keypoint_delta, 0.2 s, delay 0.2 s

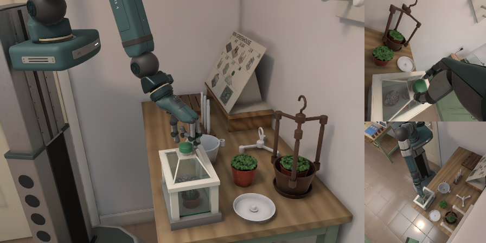R -12 438 776, 0 100 0, 79 0 -61, 29, tips 15 16 124, 15 77 125, 7 44 74. Base. Camera 652, -2 43 90, 100 5 0

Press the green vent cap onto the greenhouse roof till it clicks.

R500509501503500497496500503t500501500i500500500m500500500 B500500500
